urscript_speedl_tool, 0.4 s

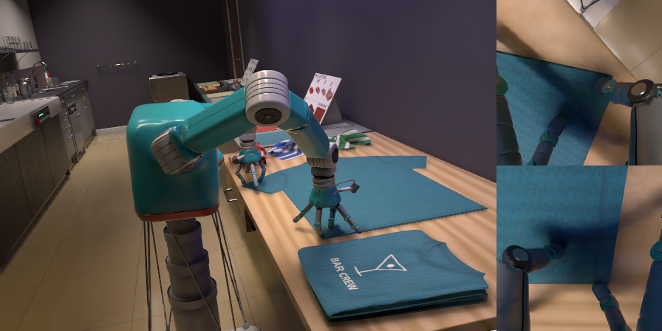R 159 542 1131, -1 100 0, -56 0 -83, 44, tips 0 -29 123, 95 0 110, 0 28 123, -95 0 110. L -43 536 1594, -1 100 1, -98 0 -18, 45, tips 0 29 123, 95 0 110, 0 -29 123, -92 0 113. Base. Camera 1357, -3 29 96, 99 11 0

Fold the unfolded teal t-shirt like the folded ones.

speedl(in_tool([0.002, 0.001, 0.009, 0.00, 0.00, 0.00]), a=5) # right
rq_move(166) # right
set_thumb([0.000, 0.000, 0.000]) # right
set_index([0.000, 0.000, 0.000]) # right
set_middle([0.000, 0.000, 0.000]) # right
set_ring([0.000, 0.000, 0.000]) # right
speedl(in_tool([0.000, -0.001, 0.011, 0.00, 0.00, 0.00]), a=5) # left
rq_move(164) # left
set_thumb([0.000, 0.000, 0.000]) # left
set_index([0.000, 0.000, 0.000]) # left
set_middle([0.000, 0.000, 0.000]) # left
set_ring([0.000, 0.000, 0.000]) # left
set_base([0.000, 0.000, 0.000])
